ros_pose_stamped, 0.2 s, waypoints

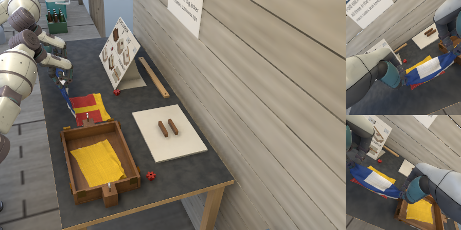R 600 -210 245, -1 0 -100, 100 1 -1, 0, tips 22 48 152, 25 68 154, 9 56 79. L 603 -26 246, 1 0 -100, -100 0 -1, 0, tips 22 -47 152, 25 -67 152, 9 -56 78. Base. Camera 551 -1469 1050, 33 71 -62, 93 -37 7
right_pose: {position: {x: 0.6005, y: -0.2099, z: 0.2445}, orientation: {x: -0.705, y: -0.710, z: 0.002, w: 0.002}}
right_gripper: {position: 0.0000}
right_thumb: {thumb_x: 0.0224, thumb_y: 0.0479, thumb_z: 0.1522}
right_index: {index_x: 0.0247, index_y: 0.0682, index_z: 0.1538}
right_middle: {middle_x: 0.0090, middle_y: 0.0556, middle_z: 0.0788}
left_pose: {position: {x: 0.6025, y: -0.0256, z: 0.2462}, orientation: {x: -0.709, y: 0.705, z: -0.003, w: 0.005}}
left_gripper: {position: 0.0000}
left_thumb: {thumb_x: 0.0218, thumb_y: -0.0470, thumb_z: 0.1515}
left_index: {index_x: 0.0251, index_y: -0.0667, index_z: 0.1524}
left_middle: {middle_x: 0.0088, middle_y: -0.0559, middle_z: 0.0784}
base: {forward: 0.0000, left: 0.0000, turn_left: 0.000}

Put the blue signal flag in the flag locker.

right_pose: {position: {x: 0.5965, y: -0.2760, z: 0.2485}, orientation: {x: -0.705, y: -0.709, z: 0.005, w: 0.002}}
right_thumb: {thumb_x: 0.0239, thumb_y: 0.0646, thumb_z: 0.1457}
right_index: {index_x: 0.0276, index_y: 0.0520, index_z: 0.1475}
right_middle: {middle_x: 0.0089, middle_y: 0.0549, middle_z: 0.0792}
left_pose: {position: {x: 0.5978, y: -0.0912, z: 0.2502}, orientation: {x: -0.708, y: 0.706, z: -0.003, w: 0.003}}
left_thumb: {thumb_x: 0.0240, thumb_y: -0.0630, thumb_z: 0.1455}
left_index: {index_x: 0.0272, index_y: -0.0529, index_z: 0.1468}
left_middle: {middle_x: 0.0088, middle_y: -0.0557, middle_z: 0.0782}
base: {forward: 0.0002, left: -0.0001, turn_left: 0.000}
